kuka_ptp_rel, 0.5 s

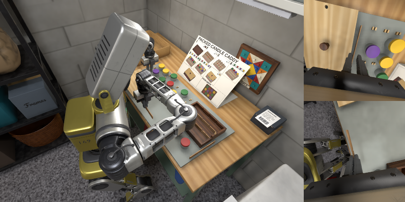R joints 95 -17 -88 99 -85 90 11, 221 152 90, 0 0 -100, 96 26 0, 2. L joints 124 97 -116 113 -91 98 -58, 317 460 86, 0 0 -100, 96 27 0, 14. Torso joints 357. Base. Camera 117 -467 818, 15 65 -74, 97 -23 -1

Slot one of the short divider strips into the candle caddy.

R: PTP_REL {A1 1.04, A2 14.62, A3 -0.24, A4 -4.91, A5 1.44, A6 1.47, A7 14.81}
R: GRIP(0.0)
L: PTP_REL {A1 0.01, A2 0.06, A3 0.01, A4 0.03, A5 -0.02, A6 0.01, A7 -0.02}
